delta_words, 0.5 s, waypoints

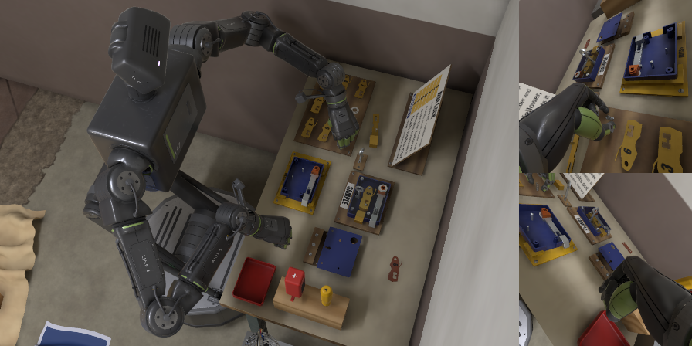R -73 1664 683, -1 100 0, 100 1 8, 0, tips 21 44 80, 18 47 124, 6 44 74, -10 40 66, -22 39 60. L 114 1726 1016, 0 100 0, -34 0 94, 9, tips 15 -29 125, 15 -64 125, 7 -43 74, -10 -40 66, -22 -39 60. Base. Camera 1755, -6 88 47, 100 7 0

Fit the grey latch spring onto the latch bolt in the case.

R right 0t500500500i500501501m500499501r500500500l500500500 L right 1 away 1 tipaway 0 close 8t500494500i501504500m500500500r500501500l501499500 B500500500
